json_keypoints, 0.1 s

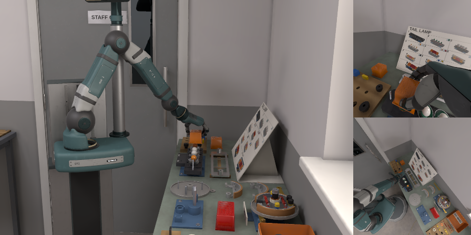R -83 545 117, -47 20 -86, 39 92 0, 50, tips 15 13 125, 24 78 125, 7 79 125. Base. Camera 1629 -107 627, -93 30 -23, 31 95 1
{"arm": {"points": [-26.2, 520.2, 219.8, -97.0, 512.3, 117.0, -69.2, 577.1, 117.0], "thumb": [15.2, 13.1, 124.5], "index": [23.7, 78.5, 125.4], "middle": [6.5, 78.8, 125.2]}, "base": [0.0, 0.0, 0.000]}

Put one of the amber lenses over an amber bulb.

{"arm": {"points": [-27.5, 519.6, 218.8, -95.6, 518.0, 116.2, -73.7, 569.5, 116.1], "thumb": [16.1, 33.4, 121.4], "index": [22.7, 67.3, 124.4], "middle": [6.5, 68.6, 123.0]}}
